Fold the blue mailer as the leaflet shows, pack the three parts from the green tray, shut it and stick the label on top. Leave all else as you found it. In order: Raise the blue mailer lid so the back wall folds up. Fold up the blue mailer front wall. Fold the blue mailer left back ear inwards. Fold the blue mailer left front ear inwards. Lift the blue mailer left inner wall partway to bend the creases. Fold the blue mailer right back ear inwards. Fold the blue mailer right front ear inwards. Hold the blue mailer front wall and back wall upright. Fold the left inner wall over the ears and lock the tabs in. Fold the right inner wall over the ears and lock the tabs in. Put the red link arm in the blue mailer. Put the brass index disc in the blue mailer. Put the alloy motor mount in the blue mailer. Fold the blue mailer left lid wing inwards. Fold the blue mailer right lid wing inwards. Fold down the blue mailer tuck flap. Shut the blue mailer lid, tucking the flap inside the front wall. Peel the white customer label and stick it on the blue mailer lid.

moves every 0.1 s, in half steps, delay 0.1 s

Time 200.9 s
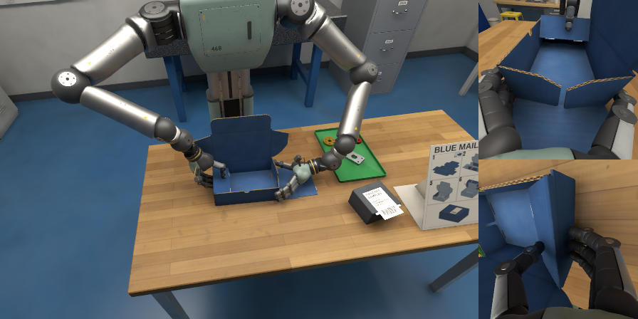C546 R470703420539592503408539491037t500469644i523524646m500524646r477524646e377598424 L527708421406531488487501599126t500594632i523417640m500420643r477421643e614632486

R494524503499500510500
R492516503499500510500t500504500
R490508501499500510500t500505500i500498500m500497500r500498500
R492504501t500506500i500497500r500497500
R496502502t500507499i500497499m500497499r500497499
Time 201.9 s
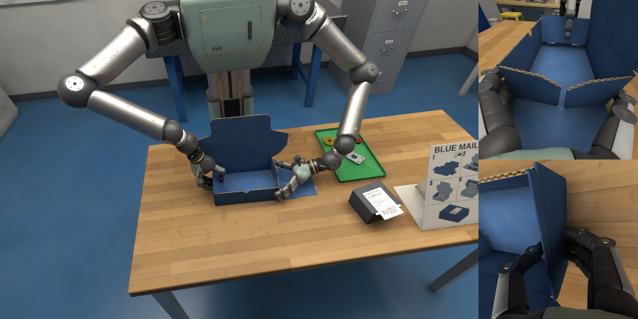C546 R468707420531595502405531491025t500474644i523517645m500517645r477517645e382599420 L527708421406531488487501599126t500595632i523417640m500420643r477421643e614632486

Rt500512497i500495499m500495499r500495499
Rt500513497i500495499m500494499r500495499
Ri500495499r500495499
Rt500514496i500494498
Rm500494498r500494498
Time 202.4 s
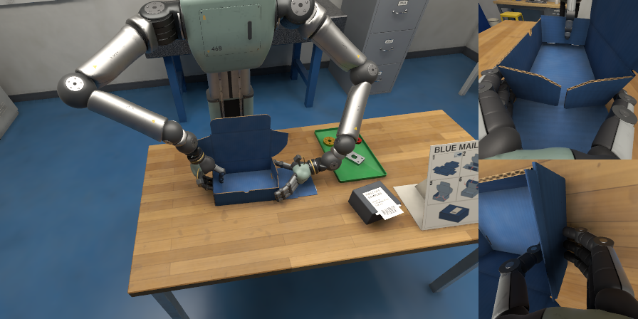C546 R468707420531595502405531491022t500475644i523515646m500515646r477515645e382599420 L527708421406531488487501599126t500595632i523417640m500420643r477421643e614632486

Lr500512504
Lt500490506r500511504
L504500504t500495503m500505502r500505502
L507500507t500501500m500499500r500499500
L511500507t500501499i500499499
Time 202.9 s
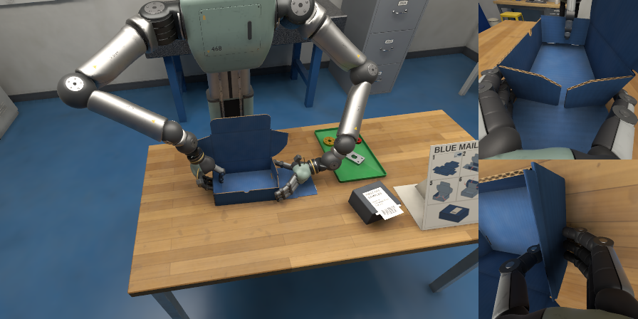C546 R468708420531595502405531491021t500476644i523515645m500515645r477515645e382599420 L527708421406531488487501599126t500595632i523417640m500420643r477421643e614632486

L513500508t500501499i500498499m500499499r500499499
L507498505m500499499r500498499
L504498504t500503498i500497498m500498498r500497498
L514494504t500506495i500493496m500493495r500493495
L534490506t500507494i500487493m500486491r500485491
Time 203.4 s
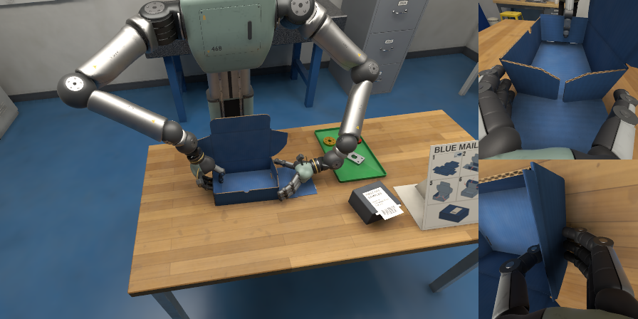C546 R468708420531595502405531491021t500476644i523514645m500515645r477515645e382599420 L530709423406531488487501599126t500597631i523415639m500418641r477418642e615631487

L550474504497502494500t500505495i500486492m500481488r500481488
L560452503492504485500i500489493r500485490
L555430498485508472500
L539418496482514464500i500497498
L529408493482518460500i500498499
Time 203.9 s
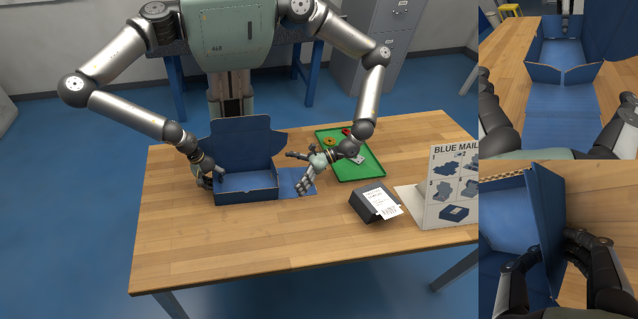C546 R468708420531595502405531491021t500476644i523515645m500515645r477515645e382599420 L544697422411544489493511599126t500602625i523399630m500398629r477399630e623620491

L525406491483520458500
L521420494484518464500
L519438496489514473500
L510460497494510481500
L502484498
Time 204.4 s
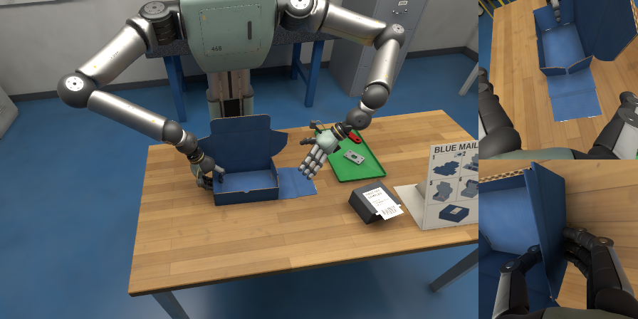C546 R468708420531595502405531491021t500476644i523515645m500515645r477515645e382599420 L551677420428570493513524596126t500602625i523397629m500398629r477399630e630603492

hold
hold
L500498504
hold
hold
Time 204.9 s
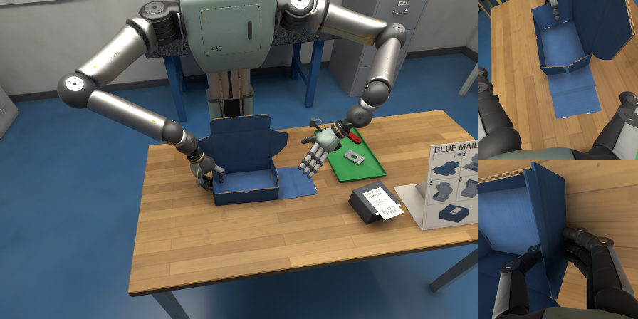C546 R468708420531595502405531491021t500476644i523515645m500515645r477515645e382599420 L551676420430571493515524596126t500602625i523397629m500398629r477399630e630602491

Lt500496504i500505504m500504504r500503503
Lt500487511i500514510m500514510r500512509
Lt500479517i500523515m500523515r500521514
Lt500477517i500524514m500524514r500523514
Lt500482512r500517510
hold
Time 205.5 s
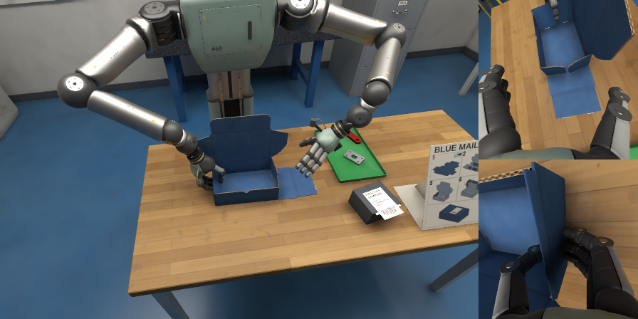C546 R468708420531595502405531491021t500476644i523515645m500515645r477515645e382599420 L551676420430571493515524596126t500587639i523417642m500417642r477416642e630602491

Lr500504502
hold
L496498500496504500500t500497500i500503500m500503500r500503500
L488496497483518494500t500494500i500506500m500506500r500506500
L480494496467534488500t500491500i500509500m500509500r500509500
